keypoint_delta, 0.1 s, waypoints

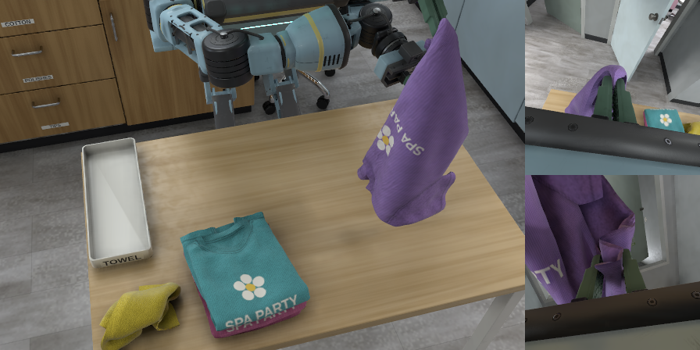R 338 721 839, 49 20 -85, 87 0 50, 24. L 303 551 822, 22 42 -88, -97 0 -24, 4. Base. Camera 1828, 1 75 66, 100 -1 0

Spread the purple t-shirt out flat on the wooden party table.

R500500501510499506493499496 L500499500504501501495501499 B500500500
